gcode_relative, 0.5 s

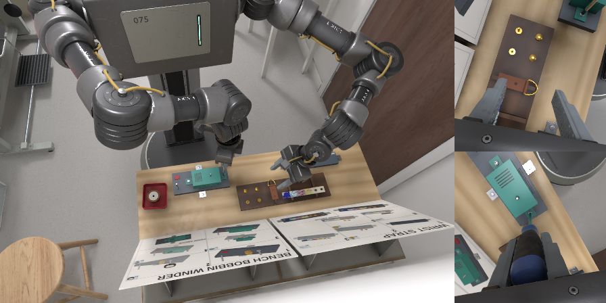R 390 100 168, 0 0 -100, -92 40 0, 29. L 460 266 93, 2 -42 -91, -100 -3 0, 60. Base. Camera 753 -26 1002, -41 15 -90, 24 97 5

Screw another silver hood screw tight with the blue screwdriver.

T1 G91 G1 X0.1 Y0.0 Z9.1 A-0.2 B-0.2 C7.0 S1.5
